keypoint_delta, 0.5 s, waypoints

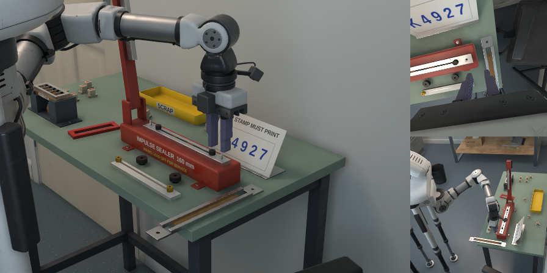R 26 493 1089, 1 100 0, 67 -1 -74, 26. Base. Camera 609, 0 40 92, 100 1 0

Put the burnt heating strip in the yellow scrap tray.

R487503560500500501500501501 B500500500
